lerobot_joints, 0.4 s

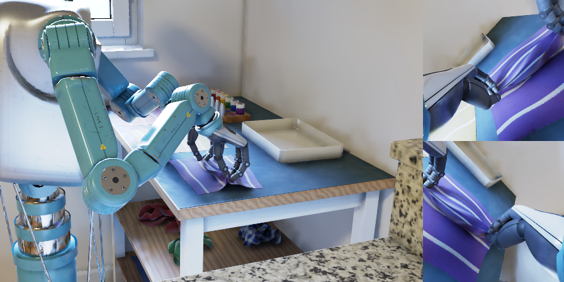R joints 16 37 -14 134 24 -90 31, 441 -245 34, 0 0 -100, 100 7 0, 0, tips 17 44 122, 21 57 125, 4 55 124. L joints 47 -1 -69 105 -1 -109 72, 426 -58 14, 0 0 -100, -100 -8 0, 2, tips 16 -42 122, 21 -59 124, 4 -60 124. Torso joints 246. Base. Camera 34 -1385 508, 29 91 -31, 96 -29 2
{"right_j1.pos": 16.1, "right_j2.pos": 36.6, "right_j3.pos": -14.3, "right_j4.pos": 133.9, "right_j5.pos": 23.8, "right_j6.pos": -90.1, "right_j7.pos": 30.5, "right_grip.pos": 0, "right_thumb_x.pos": 16.8, "right_thumb_y.pos": 43.9, "right_thumb_z.pos": 122.1, "right_index_x.pos": 20.6, "right_index_y.pos": 56.8, "right_index_z.pos": 125.1, "right_middle_x.pos": 4.2, "right_middle_y.pos": 55.1, "right_middle_z.pos": 124.2, "left_j1.pos": 47.3, "left_j2.pos": -1.3, "left_j3.pos": -69.4, "left_j4.pos": 105.1, "left_j5.pos": -1.5, "left_j6.pos": -108.7, "left_j7.pos": 72.4, "left_grip.pos": 2, "left_thumb_x.pos": 16.5, "left_thumb_y.pos": -42.2, "left_thumb_z.pos": 121.5, "left_index_x.pos": 21.2, "left_index_y.pos": -59.1, "left_index_z.pos": 124.1, "left_middle_x.pos": 4.1, "left_middle_y.pos": -60.0, "left_middle_z.pos": 124.0, "t1.pos": 246.4, "forward.pos": 0.0, "left.pos": 0.0, "turn_left.pos": 0.0}

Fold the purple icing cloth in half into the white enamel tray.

{"right_j1.pos": 16.3, "right_j2.pos": 36.6, "right_j3.pos": -14.3, "right_j4.pos": 134.1, "right_j5.pos": 24.0, "right_j6.pos": -90.4, "right_j7.pos": 30.6, "right_grip.pos": 0, "right_thumb_x.pos": 17.9, "right_thumb_y.pos": 62.9, "right_thumb_z.pos": 113.0, "right_index_x.pos": 19.8, "right_index_y.pos": 40.9, "right_index_z.pos": 118.1, "right_middle_x.pos": 4.1, "right_middle_y.pos": 49.9, "right_middle_z.pos": 121.9, "left_j1.pos": 47.5, "left_j2.pos": -1.5, "left_j3.pos": -69.2, "left_j4.pos": 105.4, "left_j5.pos": -1.3, "left_j6.pos": -109.3, "left_j7.pos": 72.2, "left_grip.pos": 0, "left_thumb_x.pos": 18.4, "left_thumb_y.pos": -60.3, "left_thumb_z.pos": 113.9, "left_index_x.pos": 20.1, "left_index_y.pos": -44.0, "left_index_z.pos": 118.4, "left_middle_x.pos": 4.9, "left_middle_y.pos": -52.2, "left_middle_z.pos": 121.1, "t1.pos": 246.3, "forward.pos": 0.0, "left.pos": 0.0, "turn_left.pos": 0.0}
